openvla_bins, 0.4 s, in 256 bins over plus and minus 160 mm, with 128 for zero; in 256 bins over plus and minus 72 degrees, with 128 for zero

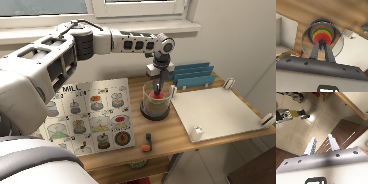R 380 134 172, 0 73 69, 56 -57 61, 41. L 94 -23 609, 0 73 68, 93 -25 27, 21. Base. Head 34 43. Camera 1352, 0 -73 -68

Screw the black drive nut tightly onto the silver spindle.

128 128 128 128 128 128 95 128 128 128 128 62 66 49 128 128 128 128 128
